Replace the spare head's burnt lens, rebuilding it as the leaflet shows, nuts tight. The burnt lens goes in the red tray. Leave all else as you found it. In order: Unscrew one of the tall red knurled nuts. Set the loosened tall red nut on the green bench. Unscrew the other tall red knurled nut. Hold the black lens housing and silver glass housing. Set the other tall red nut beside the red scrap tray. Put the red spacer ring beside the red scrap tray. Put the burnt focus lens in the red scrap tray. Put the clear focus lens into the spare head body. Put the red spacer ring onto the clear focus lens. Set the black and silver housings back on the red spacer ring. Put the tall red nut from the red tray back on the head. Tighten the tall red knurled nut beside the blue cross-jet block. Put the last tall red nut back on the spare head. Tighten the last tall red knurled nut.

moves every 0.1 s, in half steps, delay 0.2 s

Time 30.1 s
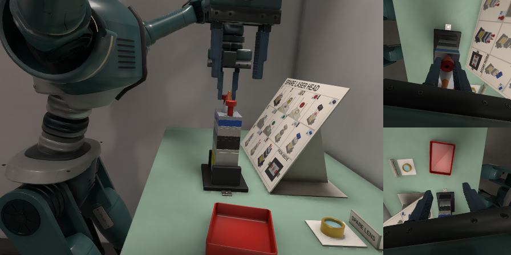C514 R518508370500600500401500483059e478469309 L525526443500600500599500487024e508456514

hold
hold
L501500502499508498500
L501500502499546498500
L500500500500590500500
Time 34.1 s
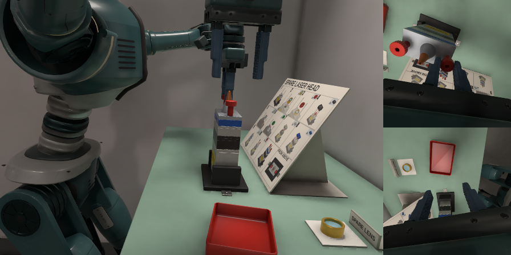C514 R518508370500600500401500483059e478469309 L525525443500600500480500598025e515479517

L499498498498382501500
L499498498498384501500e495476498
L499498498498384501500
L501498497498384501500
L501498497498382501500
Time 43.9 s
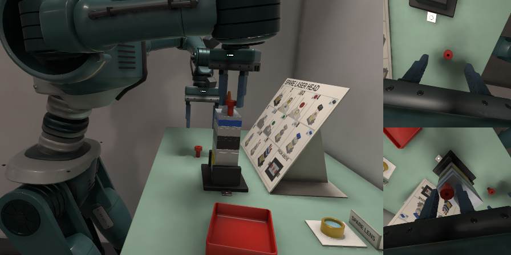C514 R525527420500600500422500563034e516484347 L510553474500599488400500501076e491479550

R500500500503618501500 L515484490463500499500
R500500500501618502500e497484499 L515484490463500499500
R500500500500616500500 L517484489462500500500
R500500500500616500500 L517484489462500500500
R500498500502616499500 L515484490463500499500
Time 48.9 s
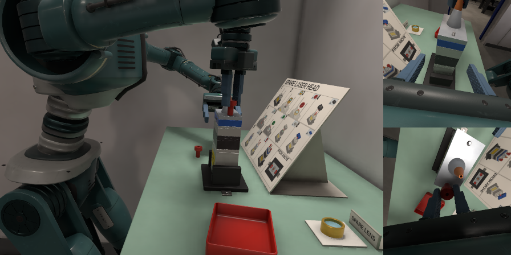C514 R525527420500600500571500570024e515480347 L524541452499535406400500501084e479500558

R504500503499380498500
R504500503499380498500
R504502503499382498500
R504502503499382498500e502506504
R504502503499382498500
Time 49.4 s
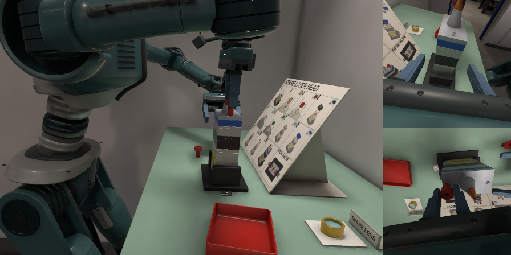C514 R525527420500600500475500597024e515483347 L524541452499535406400500501084e479500558

R504502503499388498500
R504502503499428498500
R504502503499470498500
hold
hold
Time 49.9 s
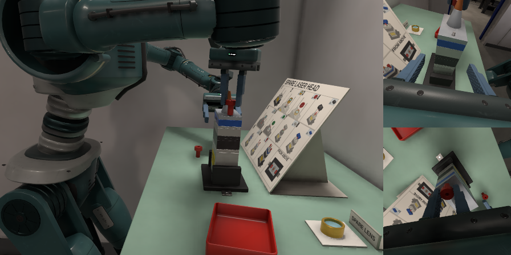C514 R525527420499600500408499538024e516485347 L524541452499535406400500501084e479500558

R504502503499500498514
R504502503499500498509
hold
hold
R497500499500508500500
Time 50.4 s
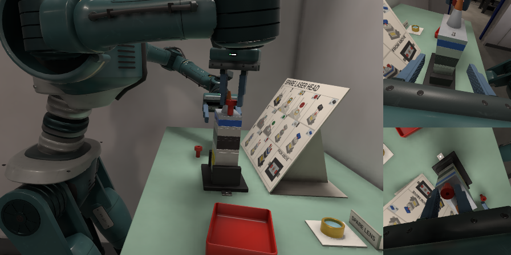C514 R525527420500600500407500536033e516485347 L525542452499535406400500501084e479500558

R498500501500546500500
R500500500500588500500
R500500500502612499500
R500500500502616499500e496484493
R500498500502616499500
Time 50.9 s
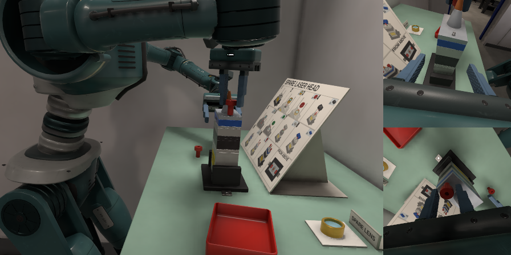C514 R525527420500600500422500563033e516485348 L525541452499535406400500501084e479500558

R502498499500616500500
R500500500501616502500
R500500500503618501500
R500500500502618499500
R500500500500616500500
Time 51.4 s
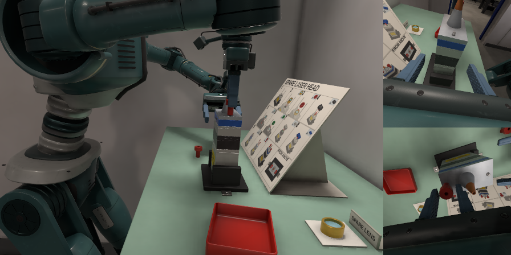C514 R525527420500600500515500599033e515481347 L525542452499535406400500501084e479500558

R500500500500616500500e497484499
R500500500502616499500
R500500500502618499500
R500500500503618501500
R500500500503616501500e496482500
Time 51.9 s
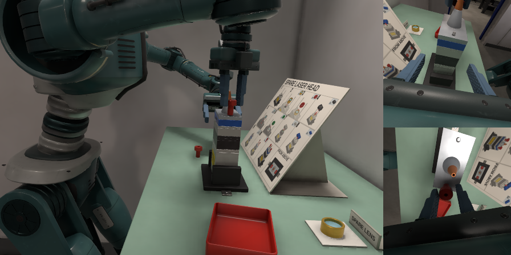C514 R525527420500600500593500536033e515478347 L525542452499535406400500501084e479500558

R500500500500616500500
R500500500500616500500
R500500500500616500500
R502500499502618499500
R500500500502618499500
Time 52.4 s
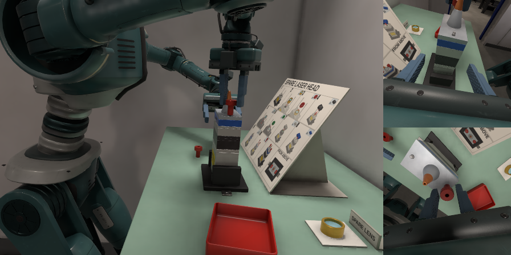C514 R525527420500600500578500438033e514474347 L524542452499535406400500501084e479500558

R500500500502618499500e494478501
R500498500500616500500
R500500500501616502500
R500500500503618501500
R500500500502618499500
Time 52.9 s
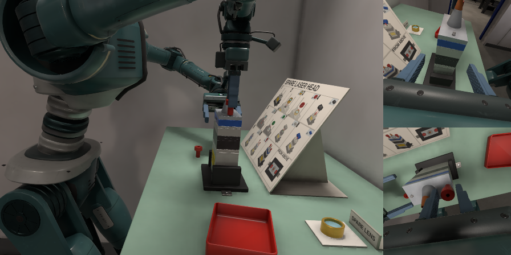C514 R525527420500600500485500401033e512470347 L525542452499535406400500501084e479500558

R500500500500608500500e493474504
R500500500500568500500
R500498500500528500500
hold
hold
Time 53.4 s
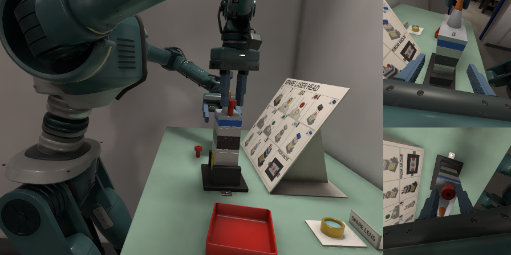C514 R525527420500600500412500452033e511465347 L524541452499535406400500501084e479500558

R500500500500500500481
hold
R500500500
hold
R504500503500492500500
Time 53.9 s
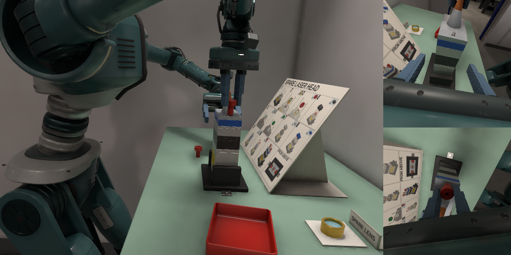C514 R524527420500600500411500454024e511464347 L524541452499535406400500501084e479500558

R504500503500452500500
R504500503500410500500
R504500503500388500500
R504500503500382500500
R504500503500382500500
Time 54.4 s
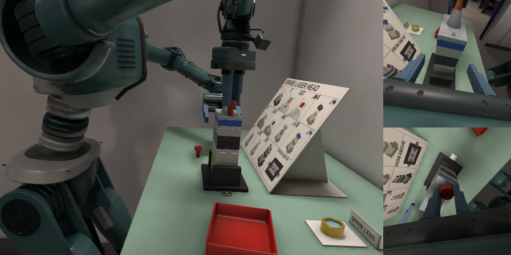C514 R524527420500600500437499422024e512466347 L524541452499535406400500501084e479500558

R504500503499382498500
R504500503499382498500
R504500503499382498500e503510501
R504500503500382500500
R504500503500382500500
